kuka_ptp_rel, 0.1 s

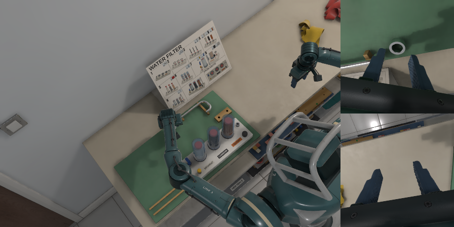R joints 103 78 -82 116 102 -107 40, 361 -360 1063, 0 0 -100, 0 100 0, 54. L joints 87 20 -101 52 95 -64 1, 654 157 878, 21 -13 -97, 50 87 0, 42. Torso joints 381. Base. Camera -45 462 2393, 44 -20 -88, -62 -78 -13

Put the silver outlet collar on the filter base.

R: PTP_REL {A1 -0.03, A2 0.01, A3 -0.02, A4 -0.05, A5 -0.02, A6 0.03, A7 -0.06}
L: PTP_REL {A1 -0.78, A2 -0.76, A3 -0.11, A4 -0.99, A5 -0.41, A6 0.39, A7 -0.17}
